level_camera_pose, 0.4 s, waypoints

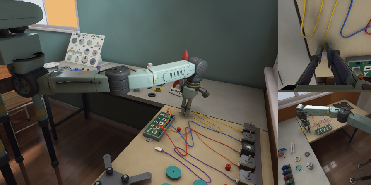R 242 481 795, -7 100 5, -57 0 -82, 14. Base. Camera 502, 0 43 90, 100 -1 0
R561620449493600505443500418014 B500500500

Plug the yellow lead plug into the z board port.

R554600445526595484444502417000
